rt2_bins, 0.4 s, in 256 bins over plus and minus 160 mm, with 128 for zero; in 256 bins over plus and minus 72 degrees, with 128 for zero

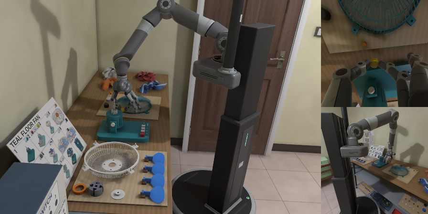R 462 400 90, -3 -2 -100, -84 -55 3, 20, tips 0 -23 175, 30 97 176, 0 20 177, -30 94 176. Base. Camera -748 1331 805, 63 -65 -42, -70 -71 6

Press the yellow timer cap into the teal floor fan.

0 44 114 134 128 128 142 247 128 128 128 128 128 128 128 128 128 128 128 128 128 128 128
